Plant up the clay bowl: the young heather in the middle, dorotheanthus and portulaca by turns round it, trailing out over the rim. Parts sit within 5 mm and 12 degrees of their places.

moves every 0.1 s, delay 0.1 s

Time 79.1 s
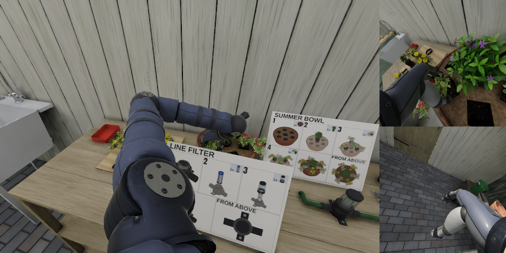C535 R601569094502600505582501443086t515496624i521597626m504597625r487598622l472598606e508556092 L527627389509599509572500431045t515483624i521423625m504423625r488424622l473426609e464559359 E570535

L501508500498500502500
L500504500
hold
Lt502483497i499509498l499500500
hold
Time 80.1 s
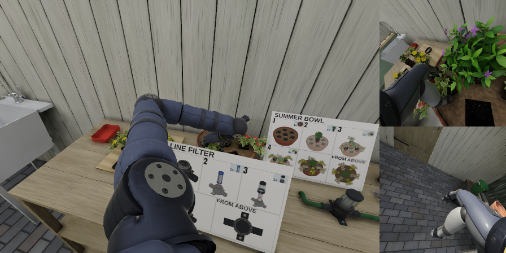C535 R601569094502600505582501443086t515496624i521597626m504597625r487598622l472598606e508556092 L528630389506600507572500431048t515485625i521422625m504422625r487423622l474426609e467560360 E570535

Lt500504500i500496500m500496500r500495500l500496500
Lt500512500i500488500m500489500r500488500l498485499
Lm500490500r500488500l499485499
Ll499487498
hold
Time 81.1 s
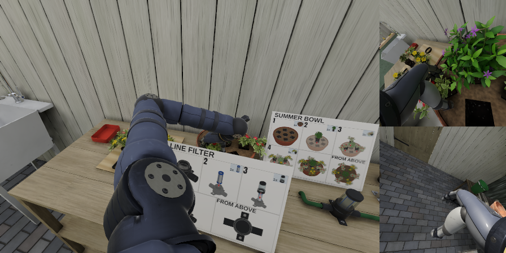C535 R601569094502600505582501443086t515496624i521597626m504597625r487598622l472598606e508556092 L528630389506600507572500431074t515498625i521409625m504409625r487408622l472407608e467560360 E570535

L499485499l500495498
L499477499t500504500
L498471498
L497466498
L495463499t500497500i500504500m500504500r500503500l500503502
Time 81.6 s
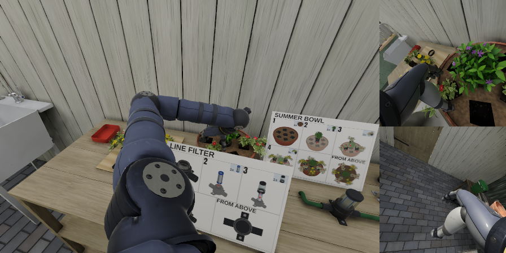C535 R601569094502600505582501443086t515496624i521597626m504597625r487598622l472598606e508556092 L527619388506600507572500431086t515504625i521403625m504402625r487402622l472402606e464558359 E570535

L485463504499503501500t500496500i500505500m500505500r500504500l500504502
L473467509499507501500t500496500i500505500m500505500r500504500
L461478514500510500500t500496500i500503500m500504500r500504500l500502501
L454490517500512500500t501500500i500501500m500501500l500502501e450480476
L450498518499513501500t500495500i500503500m500502500r500502500e452482472
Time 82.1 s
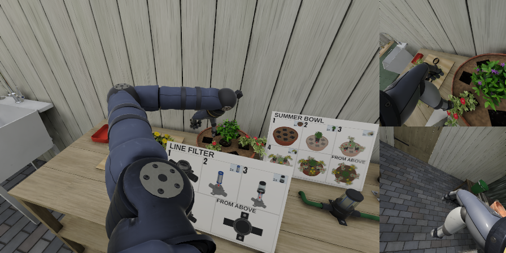C535 R601569094502600505582501443086t515496624i521597626m504597625r487598622l472598606e508556092 L513603392506600505564500423075t515498625i521409625m504409625r487408622l473406608e451550354 E570535

L450502519499514501500t500498500i500501500m500501500
L451503519500514500500t500495500i500503500m500502500
L451503519500513500500t500501500i500499500m501500500
L450503518500513501500i500499500
L450503518500513501500
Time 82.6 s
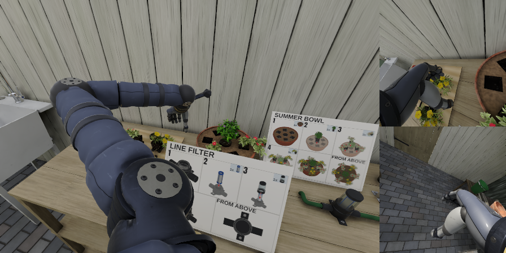C535 R601569094502600505582501443086t515496624i521597626m504597625r487598622l472598606e508556092 L486604403506600502542500409070t515495625i521411625m504410625r487409622l473407608e428541338 E570535

L451503519500513500500e477498472
L451503519500513500500m499500500
L450503519500513500500
L450503519500513501500
L451503518501514501500
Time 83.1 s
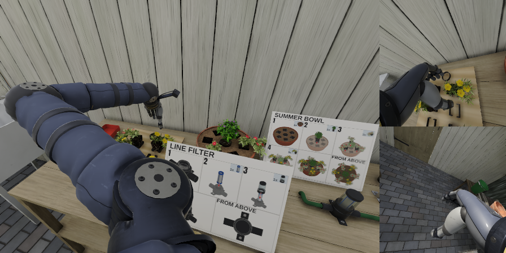C535 R601569094502600505582501443086t515496624i521597626m504597625r487598622l472598606e508556092 L462606411506600500521499402072t515497625i521410625m504410625r487409622l473407608e417539324 E570535

L451503518501514501500
L450503519500513501500e494521496
L450503519500513501500
L451505519500514501500
L452507518501514502500
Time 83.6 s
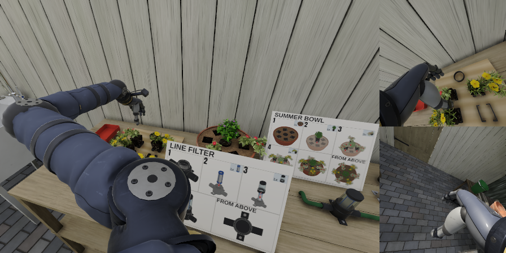C535 R601569094502600505582501443086t515496624i521597626m504597625r487598622l472598606e509556092 L432608422505600499493499400072t515497625i521410625m504410625r487409622l473407608e414546321 E570535

L454511517501513502500
L459517515500511501500
L471522511500508501500
L483524506501505501500
L492515503
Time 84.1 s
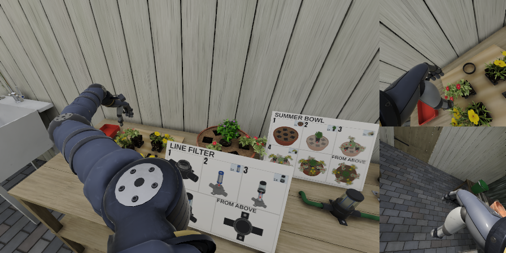C535 R601568094502600505582501443086t515496624i521597626m504597625r487598622l472598606e509556092 L412617430504600498474499404072t515497625i521410625m504410625r487409622l473407608e421562331 E570535

L497505500
L499499499500500501500
hold
L502502500
L512514498500499500500
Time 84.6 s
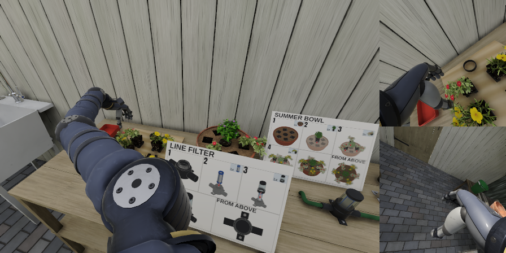C535 R601569094502600505582501443086t515496624i521597626m504597625r487598622l472598606e509556092 L410619430503600499472500404072t515497625i521410625m504410625r487409622l473407608e423564334 E570535

L522526495500498500500
L522532494
L517531495
L511529497
L506527498t500498500i500502500m500502500r500503500l500502501
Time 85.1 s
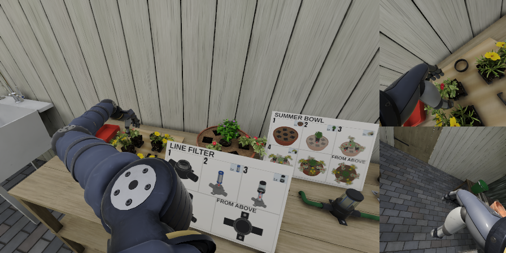C535 R601569094502600505582501443086t515496624i521597626m504597625r487598622l472598606e509556092 L420633428503600499474499403072t515497625i521410625m504410625r487409622l473407608e420570329 E570535

L502522499t500497500m500501500
L500516499t500499500i500502500m500502500
L500508500t500497500i500503500m500502500
Lt500490500i500506500m500504500
Lt501485499i500509500m500505499
